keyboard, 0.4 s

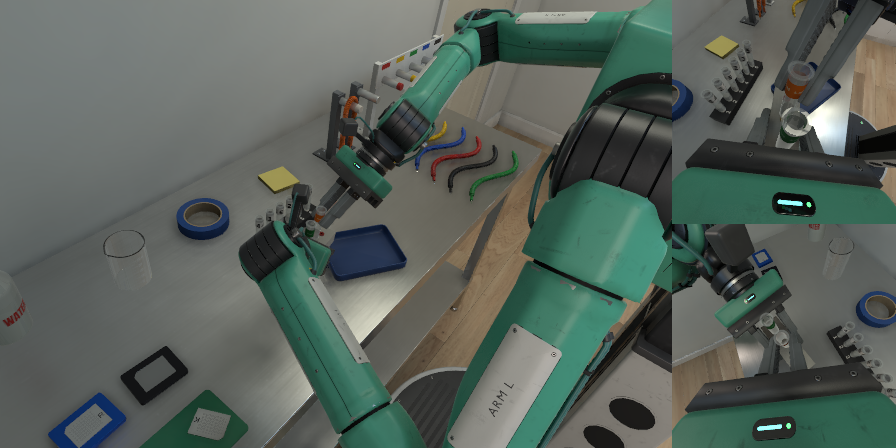R 34 552 631, -60 69 -40, -57 -1 82, 14. L 22 618 623, 29 63 72, 90 8 -43, 40. Camera 742, 7 67 74, 99 -10 0

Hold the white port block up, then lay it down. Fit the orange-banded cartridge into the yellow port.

R> d1 f5 s2 x14 L> x40
